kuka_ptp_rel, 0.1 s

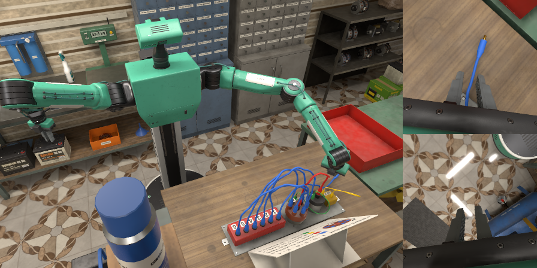R joints 136 45 78 126 75 55 40, -38 -617 240, 1 0 -100, 50 87 0, 17. L joints 85 55 -114 55 83 -79 -54, 606 674 93, -23 35 -91, 85 53 -1, 22. Torso joints 704. Base. Camera 1214 -220 1128, -72 25 -65, 35 93 -3

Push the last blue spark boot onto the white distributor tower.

R: PTP_REL {A1 -0.03, A2 -0.06, A3 -0.02, A4 -0.02, A5 -0.07, A6 0.05, A7 0.09}
L: PTP_REL {A1 -0.36, A2 -0.66, A3 -2.31, A4 -1.62, A5 0.23, A6 2.29, A7 -2.17}
